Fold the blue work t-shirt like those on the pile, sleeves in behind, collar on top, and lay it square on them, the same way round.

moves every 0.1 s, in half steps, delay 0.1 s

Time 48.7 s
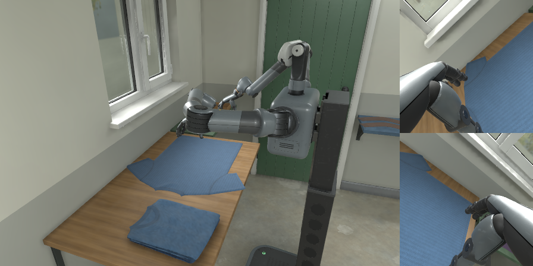C524 R542651667500600501410499544096t517487622i529606624m506607625r482607621e640557643 L486649581500600501590500456096t517513622i529394623m506393625r482393621e499590481

hold
L504498496500498500500
L510498493500494500500
L520496489500488500500
L529492484500482500500
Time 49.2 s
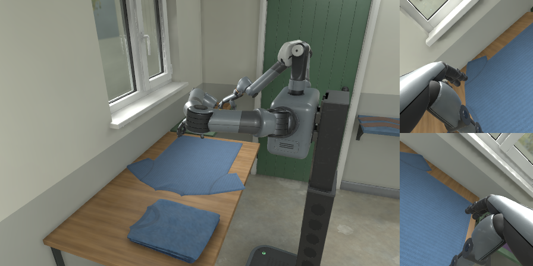C524 R541651667500600501410499544096t517487622i529606624m506607625r482607621e640557643 L488648580500600501591500459096t517513622i529394623m506393625r482393621e499589481

L539490477501476499500
L549488474501470499500
L554488470500466500500
L554488470500466500500
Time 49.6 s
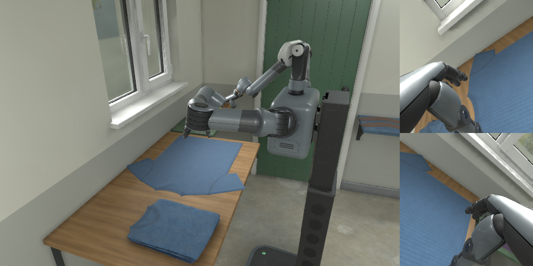C524 R541651667500600501410499544096t517487622i529606624m506607625r482607621e640557643 L497646575500600502598500478096t517513622i529394623m506393625r482393621e499587482

L554488470501468499500
L554488470501468499500
L554488470499466499500e500478527
L556488470499466499500e504462531
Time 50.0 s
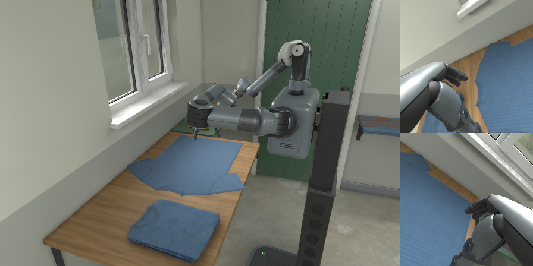C524 R542651667500600501410499544096t517487622i529606624m506607625r482607621e640557643 L508644568500600504600500504096t517513622i529394623m506393625r482393621e499586485

L555488471500466500500e509454533
L555488471501468499500e514450533
L554486470500468497500e517446530
L555488468500466497500e520446530
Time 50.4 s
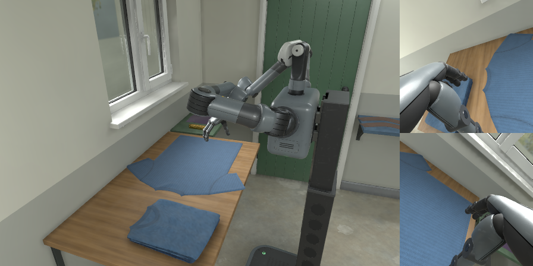C524 R542651667500600501410499544096t517487622i529606624m506607625r482607621e640557643 L520641562499600505596500528096t517513622i529394623m506393625r482393621e501576492

L555488468500466497500e523448531
L555488471500466497500e526446528
L555488471500466497500e530446527
L554488470499468499500e535446523
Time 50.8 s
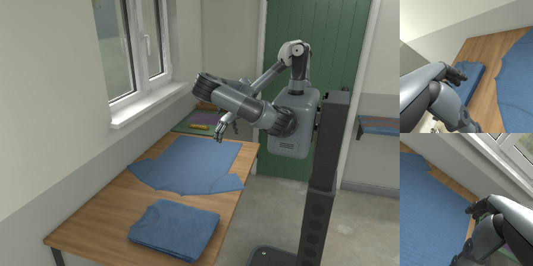C524 R541651667500600501410499544096t517487622i529606624m506607625r482607621e640557643 L532639555499600505585498552096t517513622i529394623m506393625r482393621e506565498

L554488470500468497500e537446520
L556488470501466499500e528462518
L551488472501468499500e516480515
L542490478500474497500
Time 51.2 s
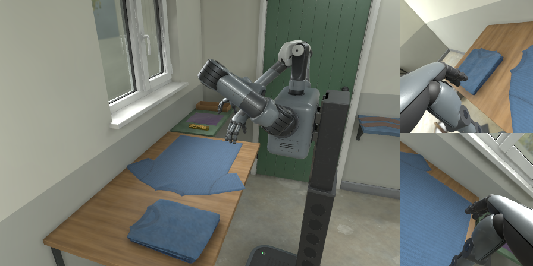C524 R542651667500600501410499544096t517487622i529606624m506607625r482607621e640557643 L544636548497600506570498572096t517513622i529394623m506393625r482393621e513554502

L532492481500480497500
L522496488500486497500
L513498493
L506500497499498499500
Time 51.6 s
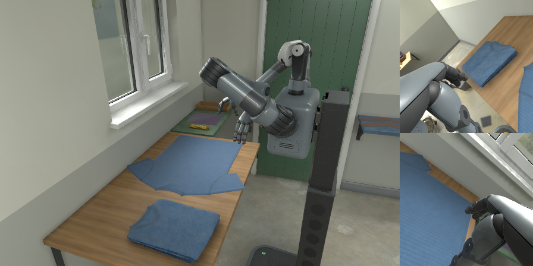C524 R542651667500600501410499544096t517487622i529606624m506607625r482607621e640557643 L550635545498600506559496580096t517513622i529394623m506393625r482393621e514553504

hold
hold
hold
R500508500e500510500 L500508500e501508499
R500524500e500524500 L500524500e501522499
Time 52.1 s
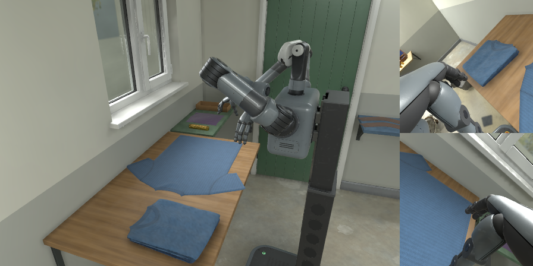C524 R541651667500600501410499544096t517487622i529606624m506607625r482607621e640557643 L550635544498600505559497581096t517513622i529394623m506393625r482393621e514553504

R500540500e501540501 L500538500e500536500
R500550500e502550509 L500550500e498544504
R500550500e503550506 L500550500e498544504
R500544500e501544501 L500544500e499542501
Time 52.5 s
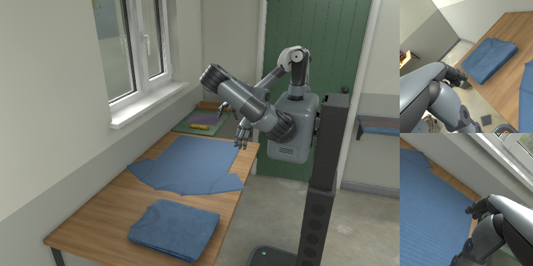C524 R542659666500600501410499544096t517487622i529606624m506607625r482607621e641565644 L550643544498600506559497581096t517513622i529394623m506393625r482393621e514560505

R501540499e500542500 L500540500e500542500
R500540497e500542500 L500540500e500542500
R499540499e500540500 L500540500e501542499
R500540500e499540499 L500540500e500540497
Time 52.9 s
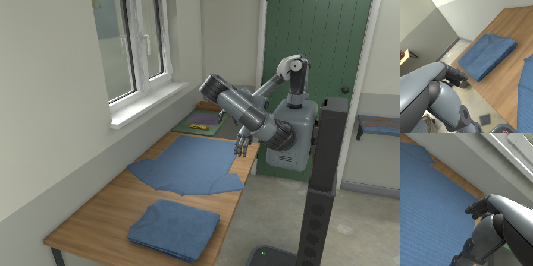C524 R542669666500600501410499544096t517487622i529606624m506607625r482607621e641575644 L550652545498600505559497581096t517513622i529394623m506393625r482393621e514569505

R500534500e499532493 L500534500e500538494
R500520500e496518487 L501520499e503528492
Le500512494
hold
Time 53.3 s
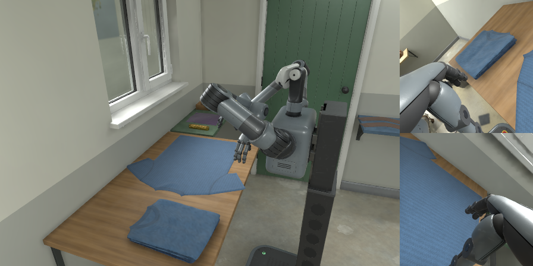C524 R541676667500600500410500544096t517487622i529606624m506607625r482607621e640582643 L550659545498600505559497581096t517513622i529394623m506393625r482393621e514577504

hold
hold
L499502501
R501502501t500504501i500496501m500495500r500495500 L499504501500502500500t500496501i500504501m500505500r500505500
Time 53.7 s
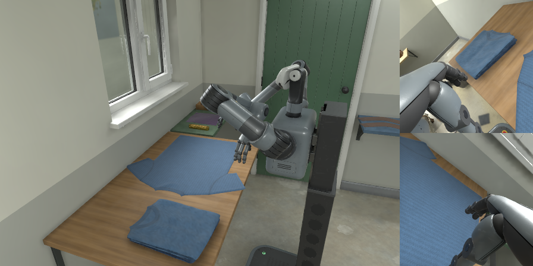C524 R542676667500600501410499544096t517487622i529606624m506607625r482607621e640582642 L550659544498600505559497581096t517513622i529394623m506393625r482393621e514577504

R503504503t500510502i499490501m500489500r501490500 L499508501500506500500t500490502i499510501m500511500r501511500
R505510506t500510501i499489501m500488500r501488500 L497514506500510500500t500490501i499511501m500512500r501512500
R511516512500498500500t500512501i499488500m500488500r501489500 L497522511500516500500t500488501i499512500m500512500r501512500
R513520518t500512500i499489500m500488500r501488500 L497530517499524501500t500489500i499512500m500512500r501512500
